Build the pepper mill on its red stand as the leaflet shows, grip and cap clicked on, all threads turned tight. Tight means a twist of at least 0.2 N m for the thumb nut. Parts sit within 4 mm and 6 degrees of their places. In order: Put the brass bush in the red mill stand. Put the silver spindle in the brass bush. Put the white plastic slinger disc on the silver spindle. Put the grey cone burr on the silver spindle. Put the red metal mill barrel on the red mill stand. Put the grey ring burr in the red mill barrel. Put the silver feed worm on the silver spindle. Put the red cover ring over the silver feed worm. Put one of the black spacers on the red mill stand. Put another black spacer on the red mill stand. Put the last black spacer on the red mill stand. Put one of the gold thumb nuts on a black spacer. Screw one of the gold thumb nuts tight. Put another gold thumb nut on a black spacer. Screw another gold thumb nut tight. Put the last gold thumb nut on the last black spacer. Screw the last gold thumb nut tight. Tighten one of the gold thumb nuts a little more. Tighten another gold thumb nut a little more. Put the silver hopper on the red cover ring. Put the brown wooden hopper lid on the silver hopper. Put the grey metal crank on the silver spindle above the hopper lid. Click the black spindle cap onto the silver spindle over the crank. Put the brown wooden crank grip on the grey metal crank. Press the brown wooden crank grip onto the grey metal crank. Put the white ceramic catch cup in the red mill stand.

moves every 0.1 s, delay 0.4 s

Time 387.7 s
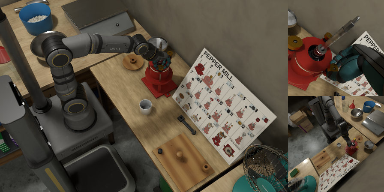C555 R522746463500600500593500536017t512524604i519553606m504555605e431676418

hold
Rt506518494i498489496
R501499497500502500500
R501499497500518501500
R501499497500537501500
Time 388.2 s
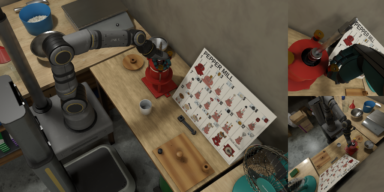C555 R522745463500600500600500504016t511525604i519552605m504555605e432676420

R502498497500539500500t507518494m500491497
R501498497500527499500
hold
hold
hold
